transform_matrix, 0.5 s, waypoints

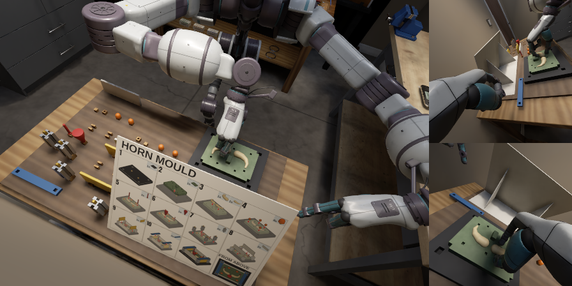R 717 8 877, 3 -1 -100, 97 -22 3, 15, tips 22 34 153, 23 83 154, 9 55 79. L 929 302 954, 3 -14 -99, -26 95 -14, 0, tips 44 -96 117, 40 -136 150, 8 -50 80. Base. Camera 1135 -41 1494, -57 1 -82, -16 98 13
right matrix: 0.221 0.975 0.027 0.717 0.975 -0.221 -0.013 0.008 -0.007 0.029 -1.000 0.877; gripper: 0.015; thumb: 0.022 0.034 0.153; index: 0.023 0.083 0.154; middle: 0.009 0.055 0.079
left matrix: -0.965 -0.262 0.026 0.929 -0.263 0.955 -0.138 0.302 0.012 -0.140 -0.990 0.954; gripper: 0.000; thumb: 0.044 -0.096 0.117; index: 0.040 -0.136 0.150; middle: 0.008 -0.050 0.080
base: 0.000 0.000 0.000

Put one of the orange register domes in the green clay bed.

right matrix: 0.378 0.925 0.024 0.723 0.926 -0.378 -0.017 -0.032 -0.006 0.029 -1.000 0.907; gripper: 0.016; thumb: 0.022 0.031 0.153; index: 0.023 0.083 0.155; middle: 0.009 0.054 0.090
left thumb: 0.044 -0.096 0.118; index: 0.040 -0.135 0.150
